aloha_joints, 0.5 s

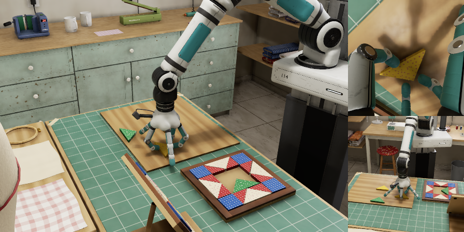R joints 25 49 95 0 36 169, 572 -234 21, 0 0 -100, -97 24 0, 47, tips 0 -32 133, 113 -37 130, 18 25 133, -19 26 132, -113 -37 129. Torso joints 767. Base. Camera 1314 585 727, -61 -64 -47, -73 69 1
[0.430, 0.854, 1.654, 0.001, 0.636, 2.948, 0.30, 0.000, -0.032, 0.133, 0.113, -0.037, 0.130, 0.018, 0.025, 0.133, -0.019, 0.026, 0.132, -0.113, -0.037, 0.129, 0.767, 0.000, 0.000, 0.000]

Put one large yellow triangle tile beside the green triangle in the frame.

[0.431, 0.866, 1.653, 0.002, 0.623, 2.947, 0.27, 0.000, -0.030, 0.133, 0.112, -0.036, 0.130, 0.016, 0.022, 0.133, -0.017, 0.023, 0.132, -0.113, -0.037, 0.129, 0.767, 0.000, 0.000, 0.000]
